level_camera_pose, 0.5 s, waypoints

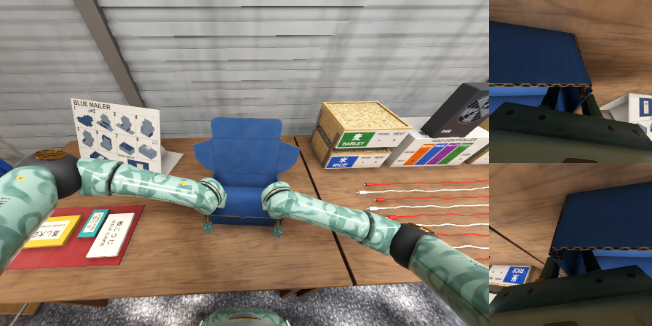R 132 529 314, 22 85 48, -97 23 4, 37. L -132 531 324, -18 86 47, -97 -23 5, 37. Base. Head 0 46. Camera 567, 0 72 70, 100 0 0
R533632328522585548403523504037 L467633331482586547403477505037 B500500500 E500500

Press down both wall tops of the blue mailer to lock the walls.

R534636328523584549403524504036 L467636331481586548403476505036
